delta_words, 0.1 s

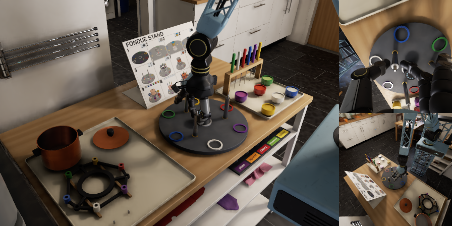R 102 619 869, 0 100 0, -38 -1 92, 25, tips 0 -26 176, 30 113 166, 0 23 178, -30 123 159. Camera 727, 0 57 82, 100 0 0

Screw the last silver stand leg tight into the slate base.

R near 1 ccw 27 open 1t500499499i500512490m500501500r500502498
